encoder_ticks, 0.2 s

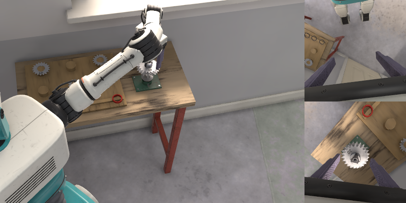R joints 39 124 -81 74 -52 67 -144, 97 -750 153, 0 0 -100, 100 -2 0, 94. L joints 141 3 -106 79 -38 91 -111, 371 -37 394, 0 0 -100, 0 100 0, 128. Torso joints 331. Camera -546 210 1403, 32 -51 -80, -79 -61 7
2495,3460,1125,2892,1453,2806,405,94,3650,2082,842,2946,1613,3082,783,128,331

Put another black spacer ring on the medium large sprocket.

2480,3496,1166,2924,1453,2832,424,57,3650,2082,842,2946,1613,3082,783,128,331
